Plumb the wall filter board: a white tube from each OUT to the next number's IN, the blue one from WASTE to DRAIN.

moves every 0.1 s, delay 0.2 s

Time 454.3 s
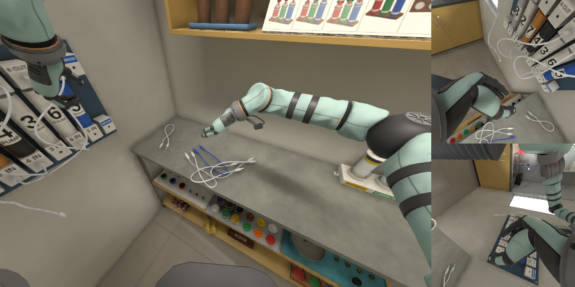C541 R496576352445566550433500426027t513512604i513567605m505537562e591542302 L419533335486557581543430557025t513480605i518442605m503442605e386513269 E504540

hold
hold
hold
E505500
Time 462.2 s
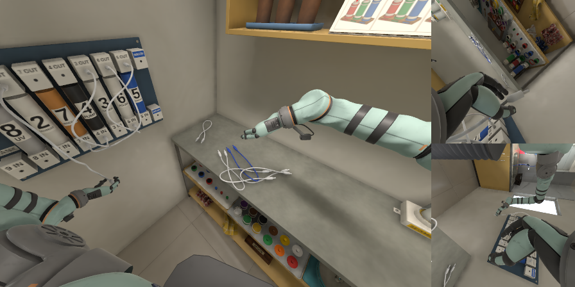C541 R531576349460566563415500447027t513512604i513567605m505537562e607543275 L384634340475530592404482480025t513480605i518442605m503442605e378543280 E520540

Lm500505500
Lt500495500i500506500m500506500
Lt500495500i500506500m500506500
Lt500495500i500506500m500505500
Lt499495500i500506500m500506500
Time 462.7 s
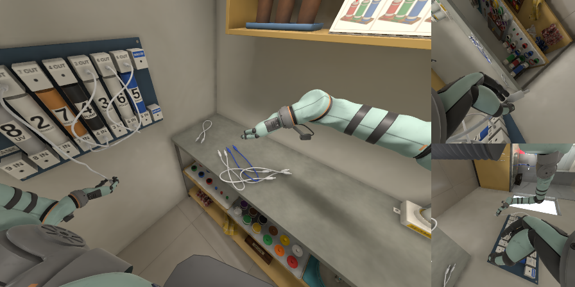C541 R531576349460566563415500447027t513512604i513567605m505537562e607543275 L384634340475530592404482480014t513474605i518448606m503447605e378543280 E520540

Lt500500499i500501499m500506499
Lt500500499m500506499
Lt501490497i500508497m500502498
Lt501483495i499513496m500502498
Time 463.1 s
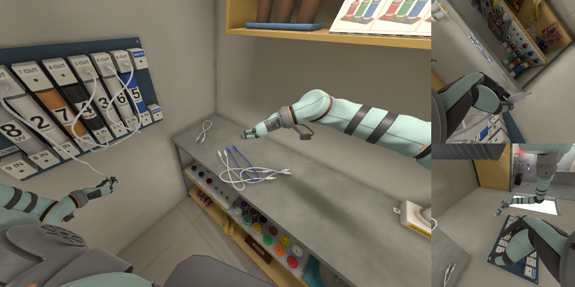C541 R531576349460566563415500447027t513512604i513567605m505537562e607543275 L384634340475530592404482480006t512472605i518452606m503455606e378543280 E520540

Lt502479493i499515495m500503498
hold
hold
Li498515494
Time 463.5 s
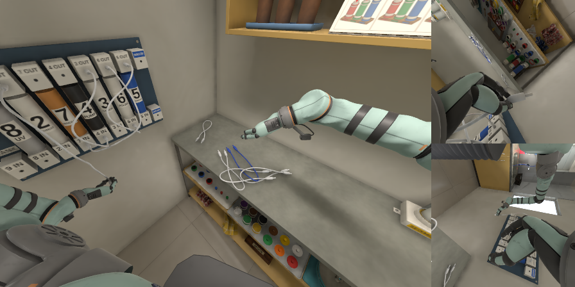C541 R531576349460566563415500447027t513512604i513567605m505537562e607543275 L384634340475530592404482480002t512469604i518452606m503457604e378543280 E520540

hold
hold
hold
L518492492506502494500
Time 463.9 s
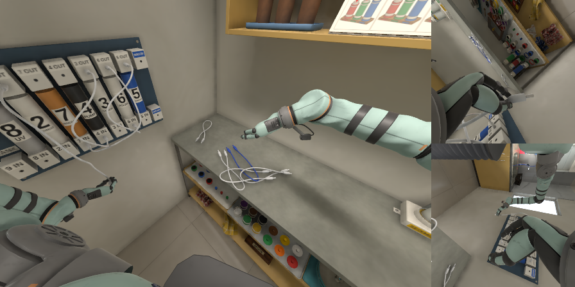C541 R531576349460566563415500447027t513512604i513567605m505537562e607543275 L384634340475530592404482480001t512469604i520453606m503457604e378543280 E520540

L536485485512504488500
L542483483514504487500
L542484484515503488500
L540484489516502490500
